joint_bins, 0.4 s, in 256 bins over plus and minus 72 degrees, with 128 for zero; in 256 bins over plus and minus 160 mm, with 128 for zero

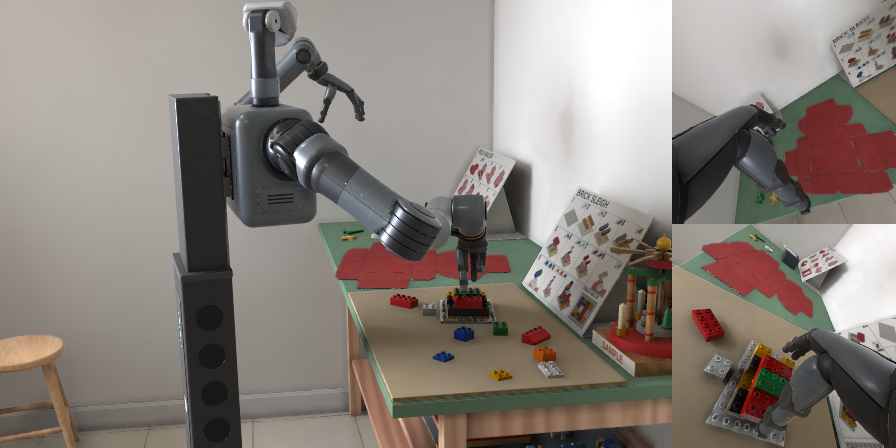R joints 32 58 -53 120 57 -50 3, 497 -86 89, 0 0 -100, 51 86 0, 96, tips 17 -13 122, 29 107 123, 6 106 124, -13 40 66. L joints -28 73 70 125 93 -97 15, 364 486 447, 0 0 -100, -100 0 0, 96, tips 17 13 122, 29 -106 123, 6 -107 125, -18 -107 121. Torso joints 678. Base. Camera -284 -1769 629, 26 94 -21, 96 -27 -3

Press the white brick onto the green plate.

124 129 124 141 123 126 127 198 128 139 130 127 114 129 128 115 128 128 128 128 128 128 128 128 128 128 128 255 128 128 128 128 128 128 128 128 128 128 128 128 128 128 128 128
